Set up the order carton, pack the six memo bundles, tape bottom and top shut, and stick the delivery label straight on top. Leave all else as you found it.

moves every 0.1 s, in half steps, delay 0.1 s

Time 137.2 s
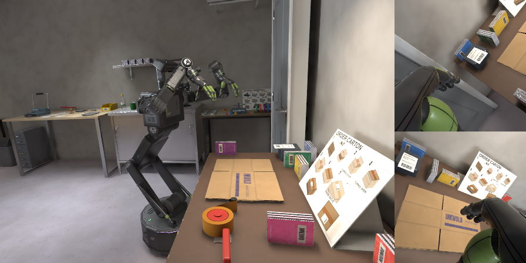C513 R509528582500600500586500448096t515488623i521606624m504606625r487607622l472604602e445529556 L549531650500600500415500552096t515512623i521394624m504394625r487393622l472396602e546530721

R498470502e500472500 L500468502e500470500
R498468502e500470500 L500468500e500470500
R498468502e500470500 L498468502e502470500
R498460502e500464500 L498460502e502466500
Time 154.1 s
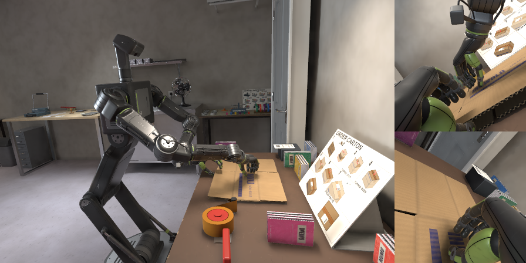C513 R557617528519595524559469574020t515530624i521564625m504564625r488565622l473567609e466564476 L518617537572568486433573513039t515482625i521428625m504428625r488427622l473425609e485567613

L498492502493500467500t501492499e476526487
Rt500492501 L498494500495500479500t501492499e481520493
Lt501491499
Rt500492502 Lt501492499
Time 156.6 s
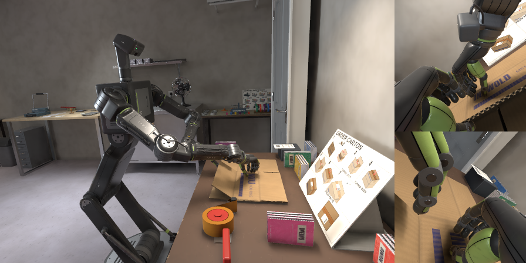C513 R558617528520595524559469574019t512531624i521564625m504564625r488565622l473567609e466564476 L530607535556582490419557516038t515481624i521428625m504428625r488427622l473425609e489561618

Rt506486502 L533482494501500518500
Rt507486502 L512490498501500506500t501490499
Lt501490499
Rt507486502
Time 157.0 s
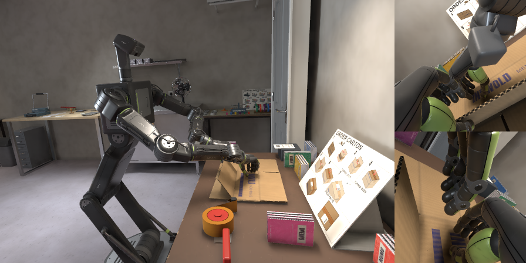C513 R558617528520595524559468574019t513531624i521564625m504564625r488565622l473567609e466564476 L536605534543590492412544517036t515479624i521428625m504428625r488427622l473425609e492555618

Rt508486502 L502498500t500495499i500504500m500505500r500505500l500505500
L503500505497502494500t500499500
L503504508497504490500t500501500i500504500m500505500r500505500l500505500
Rt507486501 Li500504500m500505500r500505500l500505500
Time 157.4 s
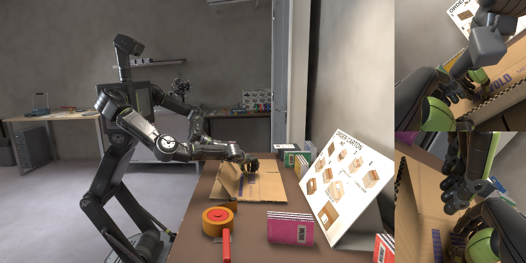C513 R558617528520595524559468574020t514530624i521564625m504564625r488565622l473567609e466564476 L536604534545589491413545518034t515480624i521431625m504431625r488431622l473429609e492556618

L501500504t499498500i500504500m500505500r500505500l500505500
Lt499497500i500504500m500505500r500505500l500505500
Li500504500m500505500r500505500l500505500
Li500504500m500505500r500505500l500505500
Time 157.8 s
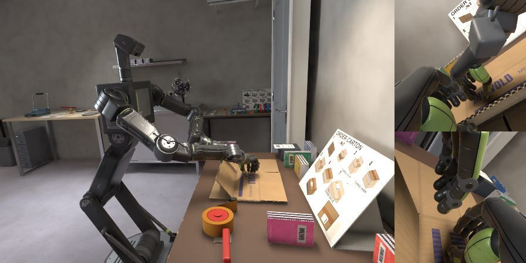C513 R558617528520595524559469574021t516529624i521564625m504564625r488565622l473567609e466564476 L536605534547588490414548518034t516485625i521435625m504437625r488436622l472434609e491556619

Li500505500m500505500r500505500l500505500
Rt505488502 Li500505500m500505500r500505500l500505500
Li500505500m500505500r500505500l500505500
Rt505488503 Li500505500m500505500r500505500l500505500
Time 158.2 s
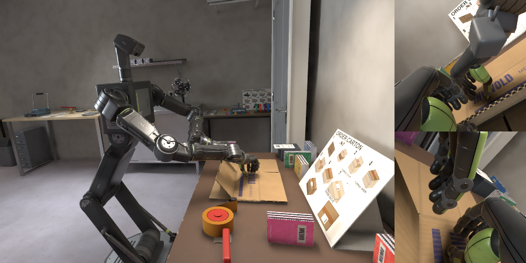C513 R558617528520595524559469574021t516528624i521564625m504564625r488565622l473567609e466564476 L536605534547588490414548518029t516485625i521440625m504443625r488442622l472440609e491556619

R488510496t505482502i500507500m500507500r500506500l500506500 L498498502498500498500i500505500m500505500r500505500l500505500
R486486470500504502500t505477501i500510500m500510500r500509500l500509500e489494464 L479506505498500488500i500505500m500504500
R482456437500506500500t504475501e478486428 L458516508495500475500t499492499i500503500m500501500r500505500l500504500
R475436420505512497500t500482499e462486410 L455514506495500475500t500482497i500504498m500502498
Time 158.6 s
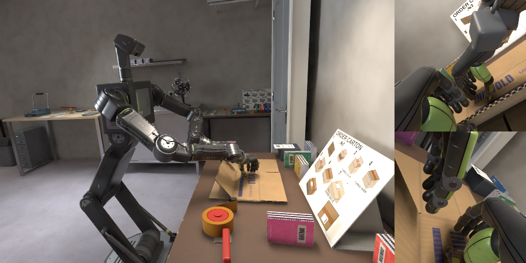C513 R557616528520595524559469574027t519526625i521568625m504568626r488568622l472570609e465564472 L536605535549587490415550518023t516485625i521446626m504448626r488448622l472446609e490558620

R467430421507516493500t496501500i500501500 L461510503497500481500t502470492i499511494m500505496
R456432423507522491500t495512499l500501500 L478502501497500490500t504459483i498518490m501509494l501501500
R450434426508528489500t495514500 L490498503499500496500t504464482i499516490m501509495
R447438428510532489500 Lt504465483i498519491m501512495r502508496l500502500
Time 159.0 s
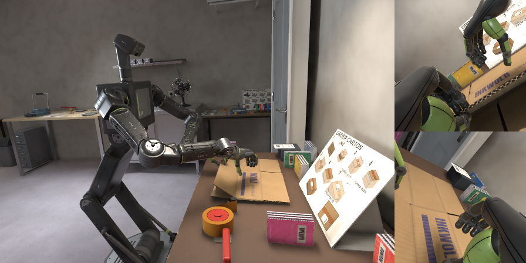C513 R551602508527593524567464565050t518509625i521574625m504574626r488574622l472576609e453561452 L528608536562577487425564516000t516466622i521452623m504451623r487451622l472449609e486563620

R447440432512532488500t499505500 L498496502t504466483i498520490l500502500
R442446441510530485500 L500492502500500502500t504465482i498521490m500514494
R438452455508530485500 L502486500t505464481i498521489r501506497
R433460477508530485500 L504484501499500504500r500505497
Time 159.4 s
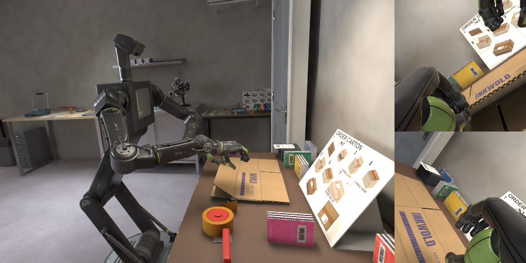C513 R539589493542588523576452544040t515519625i521574625m504574626r488574622l472577609e434558436 L528607536563577487425564516000t516466622i520454623m504453624r488453621l472451609e487563620

R428470492506530483500 L506480503501500504500
R427476504505530480500 L508476503501498504500
R424480508505532480500 L508472501499498504500e512482500
R424482508505532480500 L506472499499500504500
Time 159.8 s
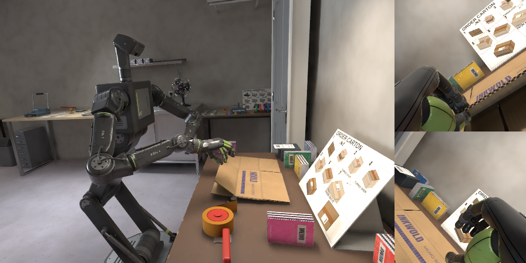C513 R525582490558580516576440524040t515519625i521574625m504574626r488574622l472577609e412570440 L529603536561578488423562517000t516467623i521454624m504454624r487454621l472451609e488561621

R426482510503532480500 L508472499501500506500
R442482512501530480500 L516462498501500508500t505462480r501503499
R462482513499528482500 L527450496501498508500
R486480516496526485500 L541434494503498510500e527454496
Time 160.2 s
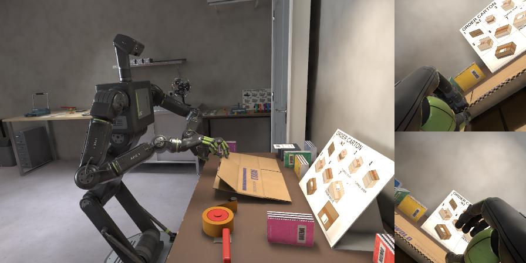C513 R510577491572569504569428505040t515519625i521574625m504574626r488574622l472577609e391585461 L532597535558581488421559517000t516467623i521454624m504454624r487454621l472451609e490557621

R507478521494522487500 L550420491502500514500e531442494
R521476523492518487500e522528590 L556412490502500514500e529438494
R525476524491518489500e531520571 L556412490502500514500e526440489
R514484516495512493500 L535440493501500510500
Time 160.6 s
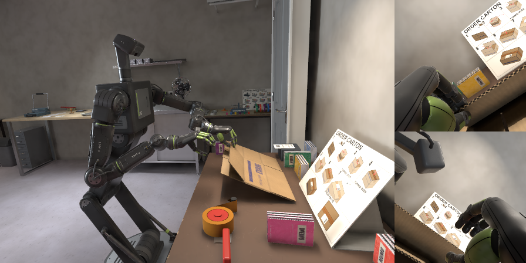C513 R510572494578562490562421498040t515519625i521574625m504574626r488574622l472577609e390593484 L540584533551585489416552518000t516466622i521453624m504454625r488454621l472451609e496546620

L508476497t504464481i498522487m501513492
R498498502 L496494499500500500500
L496496499
R500502500
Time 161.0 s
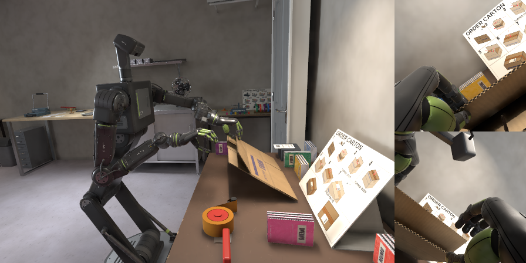C513 R513570496580558483558419496040t515519625i521574625m504574626r488574622l472577609e392594489 L547574532546588490413547518000t516465622i520453624m504454624r488454621l472451609e498541619

R517524492501496496500e505498478
R538548487501492492500e514498474
R549554485503492492500
R548548487503494494500
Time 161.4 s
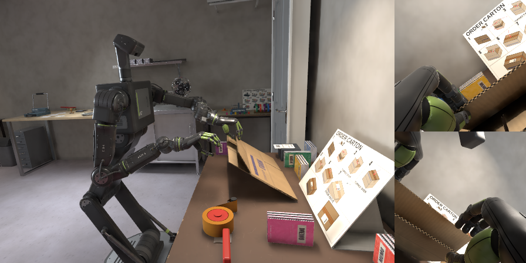C513 R517575495582556486556417497040t515519625i521574625m504574626r488574622l472577609e394594486 L547574532546588490414547518000t516465622i520453624m504454624r488454621l472451609e498541619

R546538492
R543530494500498498500
R541526496 Li498523486r500502500
R539524495
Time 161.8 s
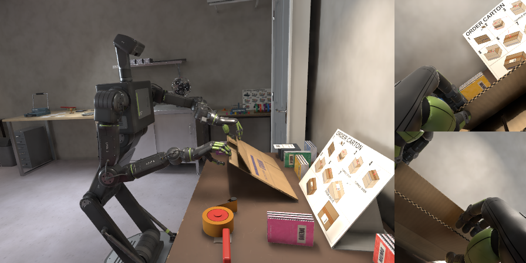C513 R529584492584553489553416498040t515519625i521574625m504574626r488574622l472577609e401595489 L547574532546588490414547518000t516465622i520453624m504454624r488454621l472451609e498541619

R525512497
R506502499
hold
hold
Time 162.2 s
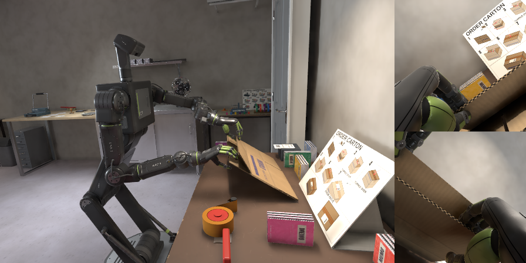C513 R534588492584553489553415498040t515519625i521574625m504574626r488574622l472577609e406595492 L547574532546588490414547518000t516465622i521453624m504454624r487455622l472451609e498541619

Rt500505500i500496500m500495500r500495500l500495500
hold
Rt500505500i500496500m500495500r500495500l500495500
Rt500505500i500496500m500494500r500495500l500495500 Lt503465481m501513491r501501499
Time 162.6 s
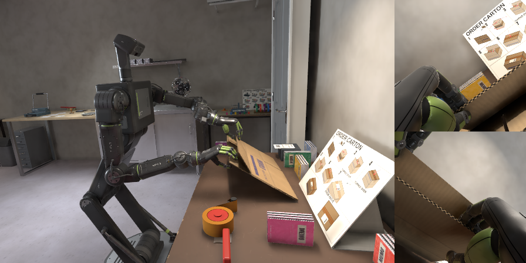C513 R534588492584553489553415498034t515523625i521571625m504571626r488571622l472573609e406595492 L547574532546588490414547518000t516465622i521453624m504454624r487455622l472451609e498541619

Rt500505500i500496500m500495500r500495500l500495500
Rt500505500i500496500m500494500r500495500l500495500
Rt500505499i500495500m500499499r500494500l500495500
Rt500505499i500496500r500494500l500495500
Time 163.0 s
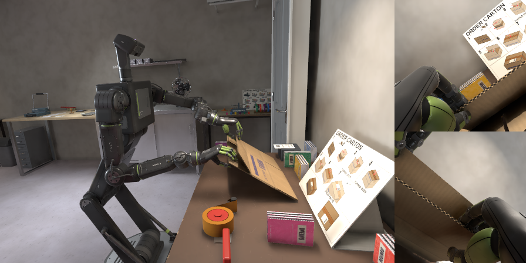C513 R534588492584553489553415498023t515528625i521567625m504565626r488565622l472567609e406595492 L547574532546588490414547518000t516465622i521453624m504454624r488454621l472451609e498541619

Rt500505500i500495500m500502500r500494500l500495500
Ri500495500r500500499l500495500
Rt500503500i500495500l500495500
Rt500504500i500495500l500495500
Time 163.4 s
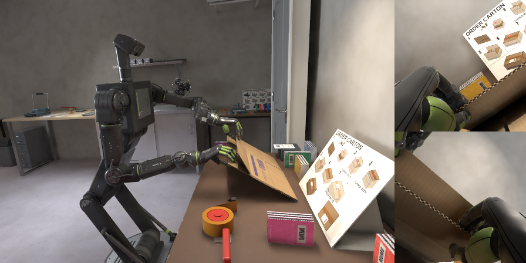C513 R534588492584553489553415498015t515533624i521561625m504566625r487560622l472561609e406595492 L547574532546588490414547518000t516465622i521453624m504454624r488454621l472451609e498541619

Rt499505500i500500499l500495500
Ri500501500l501495500
Rt500504500
Rt500505500l501500500
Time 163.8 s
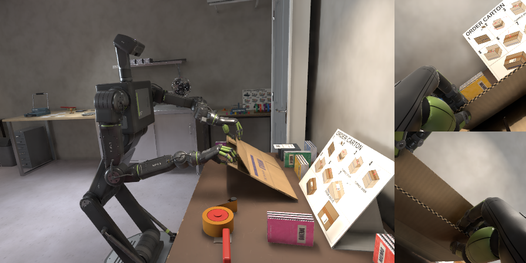C513 R534588492584553489553415498010t515538625i521559625m504566626r487562621l472556609e406595492 L547574532546588490414547518000t516465622i521453624m504454624r488454621l472451609e498541619

Rt501504498i500498499m500498499l500505500
Rt502519492i499489496m500493498r500499500l500504500
Rt505533481i499481492m500489496r500497499
Rt506538476i499477490m500488496r501495499l500498499
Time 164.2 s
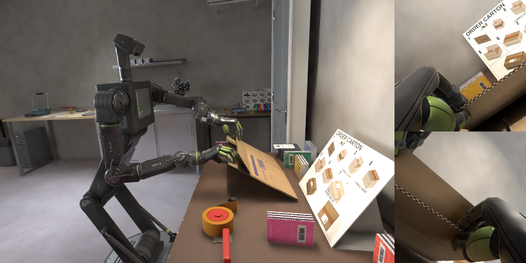C513 R534588492584553489554416498005t515542624i521559625m504565625r487562621l473558610e406595492 L547574532546588490414547518000t516465622i521453624m504454624r488454621l472451609e498541619

Rt506535477i499476489l501496499 Lt503465482i497524486m501514491r500501500
Rt506534478
Ri500475488r500496499
hold
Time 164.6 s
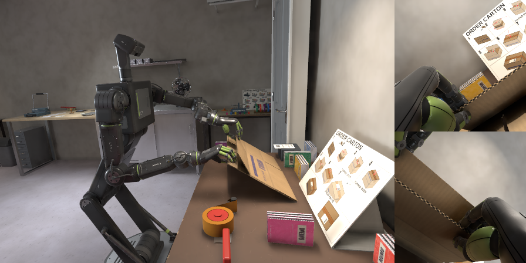C513 R534588492584553489553415498000t515547622i520559625m503559624r488559621l472558609e406595492 L547574532546588490414547518000t516465622i521453624m505454624r488454622l472451609e498541619

hold
R496472497489492507500 L500468500500498502500
R492446499478484513500 L504438501499494504500
R488438496475480517500r500497499l500499500 L506424499501494504500
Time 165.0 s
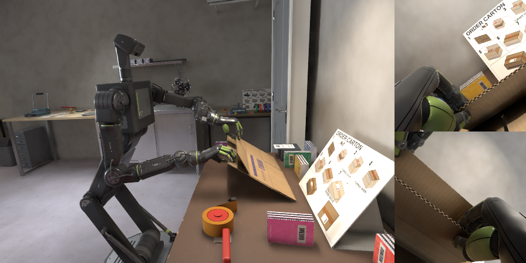C513 R534586492583554489555416502000t516546622i522559625m504559624r488558621l473557609e406595485 L547572532545589491413546518000t516466623i521453624m505454624r488454622l472451609e499540619

R486442498475478517500 L506428501501494506500e512458489
R490442501473478517500 L509430505501494506500e511456491
R493446505475478517500 L515434510501496506500e509460495
R497448506477478517500t504533478r500497499l500501500 L518438513499498508500e506464499
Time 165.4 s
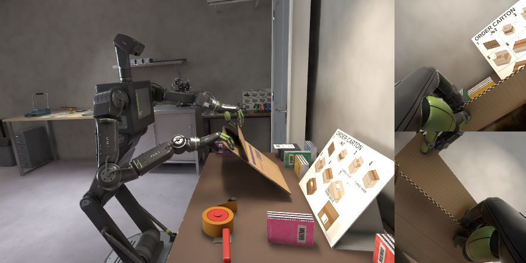C513 R532575491578561490562425524000t517547622i522559625m504558624r488558621l473556609e415580452 L549559532542590493411543515000t516466622i521454624m505454625r488453622l472451609e501531617

R499448506477476519500 L522440515499498508500m501515490
R503452508477476519500 L526446518501498508500
R505454509479476519500 L529448520501500508500
R509456509481476522500t503533479i497474487m501493496l500499500 L531452521501500510500
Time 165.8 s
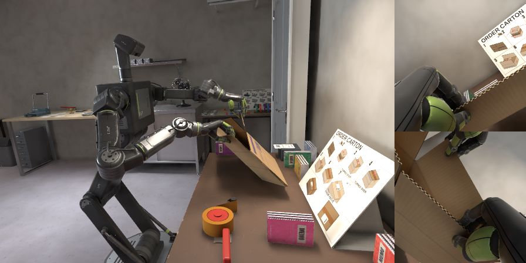C513 R532563492570571491565442549000t517547622i522559625m504558624r487557621l473557609e426560435 L554545535536593495408536514000t516465622i521454624m504454625r487453622l472451609e502524617

R511458510481476522500 L533458523501500510500
R515462510483476522500 L535466525501500508500
R519466511487474522500 L539472528499500506500
R520470513489474523500i497474487r501497499l499501500 L543480528499500506500
